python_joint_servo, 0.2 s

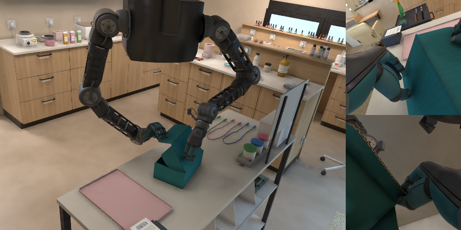R joints -4 18 -89 66 -132 -102 132, 189 1 1057, 95 32 -3, 2 3 100, 0, tips 16 39 124, 21 54 125, 3 52 125, -12 50 121. L joints -6 49 -54 122 7 -41 36, 270 94 1006, -8 -12 -99, -82 58 0, 30, tips 15 -24 124, 21 -69 126, 4 -69 125, -12 -69 121. Torso joints 661. Base. Camera 1311 -389 1770, -84 31 -45, 30 95 11
right.servo_j([-0.065, 0.317, -1.557, 1.160, -2.300, -1.772, 2.298])
right.gripper.move(0.000)
right.move_thumb(0.016, 0.039, 0.124)
right.move_index(0.021, 0.054, 0.125)
right.move_middle(0.003, 0.052, 0.125)
right.move_ring(-0.012, 0.050, 0.121)
left.servo_j([-0.110, 0.857, -0.938, 2.134, 0.126, -0.718, 0.625])
left.gripper.move(0.030)
left.move_thumb(0.015, -0.024, 0.124)
left.move_index(0.021, -0.069, 0.126)
left.move_middle(0.004, -0.069, 0.125)
left.move_ring(-0.012, -0.069, 0.121)
torso.move(0.661)
base.move(0.000, 0.000, 0.000)

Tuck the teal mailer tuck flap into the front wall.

right.servo_j([-0.065, 0.286, -1.555, 1.090, -2.291, -1.797, 2.330])
right.gripper.move(0.003)
right.move_thumb(0.016, 0.038, 0.124)
right.move_index(0.023, 0.055, 0.125)
right.move_middle(0.003, 0.054, 0.125)
right.move_ring(-0.012, 0.052, 0.122)
left.servo_j([-0.118, 0.857, -0.937, 2.134, 0.117, -0.714, 0.630])
